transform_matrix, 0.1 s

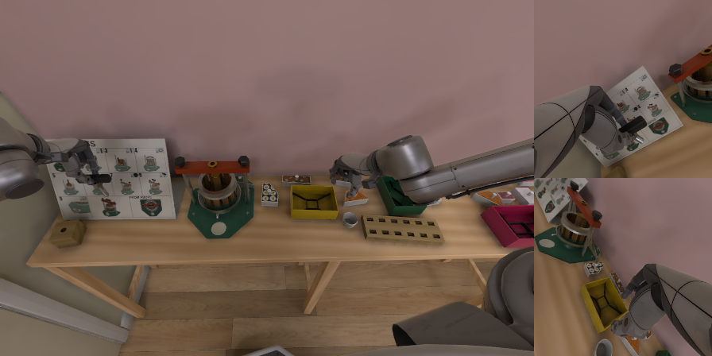R 504 -351 1058, 0 0 -100, 96 27 0, 29, tips 13 20 134, 16 82 135, 7 47 80, -11 43 71. L 651 315 1141, 0 1 -100, -98 20 0, 4, tips 16 -35 134, 17 -62 135, 7 -49 68, -11 -47 60. Base. Head -15 48. Camera 131 -21 1598, 64 -17 -75, -26 -97 0
right matrix: -0.272 0.962 0.001 0.504 0.962 0.272 0.002 -0.351 0.002 0.001 -1.000 1.058; gripper: 0.029; thumb: 0.013 0.020 0.134; index: 0.016 0.082 0.135; middle: 0.007 0.047 0.080; ring: -0.011 0.043 0.071
left matrix: -0.197 -0.980 0.005 0.651 -0.980 0.197 0.014 0.315 -0.015 -0.002 -1.000 1.141; gripper: 0.004; thumb: 0.016 -0.035 0.134; index: 0.017 -0.062 0.135; middle: 0.007 -0.049 0.068; ring: -0.011 -0.047 0.060
base: 0.000 0.000 0.000
head: -0.263 0.839

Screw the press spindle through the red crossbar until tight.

right thumb: 0.013 0.019 0.134
left matrix: -0.235 -0.972 -0.007 0.652 -0.972 0.235 0.011 0.258 -0.009 0.010 -1.000 1.161; gripper: 0.000; thumb: 0.020 -0.068 0.119; index: 0.024 -0.030 0.118; middle: 0.007 -0.048 0.068; ring: -0.011 -0.046 0.061
head: -0.260 0.838
